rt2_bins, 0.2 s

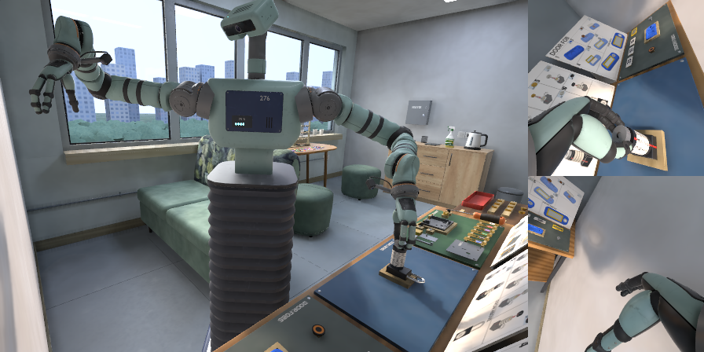R 358 -431 399, 0 0 -100, 100 0 0, 81, tips 13 -10 103, 18 89 104, 3 90 105. L 354 399 97, -1 1 -100, -100 7 1, 20, tips 14 -23 104, 20 -55 105, 5 -55 105. Base. Camera 989 58 421, -97 -2 -25, -3 100 4

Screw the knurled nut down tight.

0 128 128 128 128 128 128 0 128 128 128 128 128 128 128 128 128 128 129 128 129 129 51 239 128 128 128 128 128 128 128 128 128 128 128 128
